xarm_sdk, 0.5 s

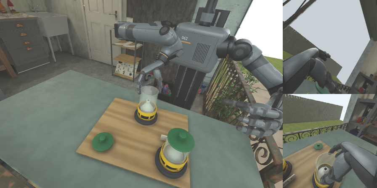R 533 -42 966, 31 31 -90, 66 -75 -3, 50, tips 16 1 124, 28 90 125, 6 44 64, -13 42 57. L 574 252 1072, 29 -96 -1, -88 -26 -39, 96, tips 17 13 122, 29 -106 124, 6 -107 125, -18 -107 121. Camera 947 170 1286, -69 -41 -60, -57 82 9
right.set_servo_cartesian([533.1, -41.7, 966.4, -178.1, -26.1, 40.6])
right.set_gripper_position(446)
right.move_thumb(16.0, 0.6, 123.8)
right.move_index(27.5, 90.5, 125.1)
right.move_middle(5.6, 44.5, 63.6)
right.move_ring(-13.5, 41.9, 57.1)
left.set_servo_cartesian([574.1, 252.4, 1071.7, -92.2, -67.1, -161.2])
left.set_gripper_position(850)
left.move_thumb(16.8, 12.6, 122.0)
left.move_index(29.1, -105.9, 123.5)
left.move_middle(5.6, -106.9, 124.6)
left.move_ring(-18.0, -107.0, 121.0)

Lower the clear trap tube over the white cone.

right.set_servo_cartesian([532.8, -41.4, 962.1, -178.1, -26.0, 40.6])
right.set_gripper_position(309)
right.move_thumb(18.0, 13.5, 124.8)
right.move_index(26.6, 78.0, 125.2)
right.move_middle(5.6, 44.5, 63.5)
right.move_ring(-13.2, 41.2, 57.5)
left.set_servo_cartesian([573.4, 252.5, 1072.0, -92.1, -67.1, -161.2])
